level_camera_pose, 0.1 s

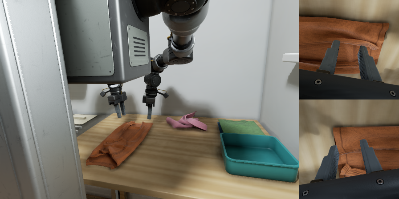R -16 321 932, -13 99 4, -4 4 -100, 37. L -173 302 919, 15 99 -5, 45 -2 89, 33. Base. Camera 388, -1 24 97, 100 5 0
R496580483487599504496504400037 L457575480515599495545498589033 B500500500

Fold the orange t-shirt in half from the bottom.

R496581484486599505489503401036 L458577484516599495540498592033
